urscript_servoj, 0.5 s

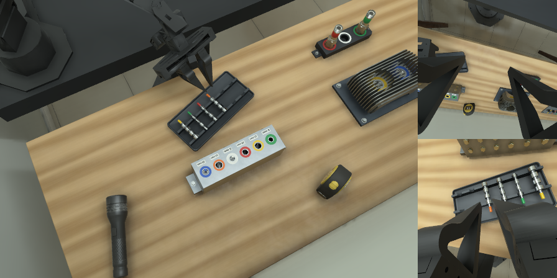R joints 56 12 112 -50 30 -101, 389 -118 67, 61 22 -76, 29 -96 -5, 17. L joints 63 28 49 -1 103 62, 287 44 208, 1 2 -100, 0 100 2, 66. Camera 731 -288 747, -30 16 -94, 46 89 1
servoj([0.9845, 0.2105, 1.9628, -0.8741, 0.5306, -1.7638]) # right
rq_move(187) # right
servoj([1.0910, 0.4888, 0.8639, -0.0210, 1.8056, 1.0847]) # left
rq_move(0) # left

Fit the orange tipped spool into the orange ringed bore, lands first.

servoj([0.9866, 0.2515, 1.9702, -0.9189, 0.5070, -1.7517]) # right
rq_move(189) # right
